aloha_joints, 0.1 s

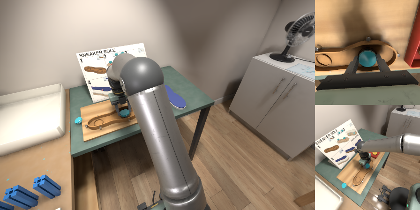R joints -6 32 -4 87 3 67 2, 582 36 41, -11 0 -99, 0 -100 0, 52. Torso joints 353. Camera 8 113 572, 67 -33 -66, -44 -90 0
[-0.111, 0.561, -0.069, 1.518, 0.047, 1.173, 0.031, 0.47, 0.353]

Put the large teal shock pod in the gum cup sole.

[-0.113, 0.540, -0.070, 1.562, 0.045, 1.100, 0.032, 0.39, 0.353]
